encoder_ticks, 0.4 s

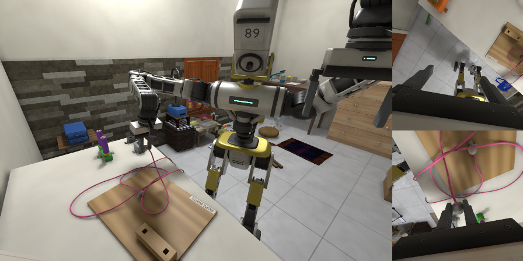R joints 116 68 -114 122 -88 97 -14, 353 -323 153, -5 -22 -97, 92 -40 5, 25. L joints 154 40 -127 88 -46 103 -143, 397 244 408, 0 0 -100, 0 -100 0, 110. Torso joints 376. Base. Camera 822 120 526, -82 -38 -43, -43 90 2
3363,2819,753,3437,1048,3150,1886,25,3796,2501,607,3045,1528,3218,424,110,376,0,0,2048

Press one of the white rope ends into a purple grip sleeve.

3445,3040,841,3382,1113,3193,1759,0,3796,2501,607,3045,1528,3218,424,110,376,0,0,2048
